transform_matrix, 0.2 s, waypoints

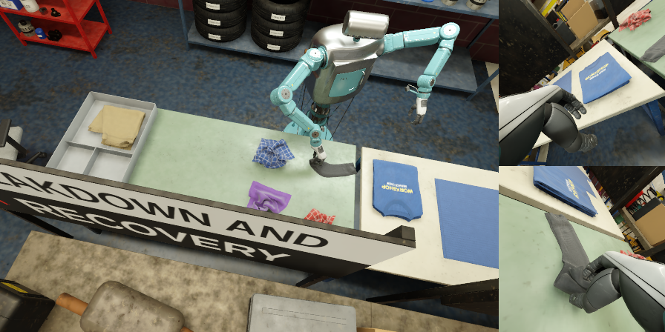R 469 -300 41, -10 -4 -99, 96 26 -11, 17, tips 15 30 125, 21 63 125, 4 63 125. L 462 279 223, 0 0 -100, -98 19 0, 44, tips 15 -18 124, 21 -76 125, 4 -76 126. Base. Camera 1135 -1037 1585, -42 19 -89, 32 95 5
right matrix: -0.262 0.959 -0.104 0.469 0.965 0.260 -0.040 -0.300 -0.011 -0.110 -0.994 0.041; gripper: 0.017; thumb: 0.015 0.030 0.125; index: 0.021 0.063 0.125; middle: 0.004 0.063 0.125
left matrix: -0.195 -0.981 -0.001 0.462 -0.981 0.195 -0.003 0.279 0.003 0.000 -1.000 0.223; gripper: 0.044; thumb: 0.015 -0.018 0.124; index: 0.021 -0.076 0.125; middle: 0.004 -0.076 0.126
base: 0.000 0.000 0.000

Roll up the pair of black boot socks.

right matrix: -0.306 0.923 -0.234 0.470 0.952 0.294 -0.088 -0.302 -0.012 -0.249 -0.968 0.043; gripper: 0.018; thumb: 0.015 0.031 0.124; middle: 0.004 0.062 0.125
left matrix: -0.195 -0.981 -0.001 0.462 -0.981 0.195 -0.004 0.279 0.004 0.000 -1.000 0.223; thumb: 0.015 -0.017 0.124; index: 0.021 -0.075 0.125; middle: 0.004 -0.076 0.125
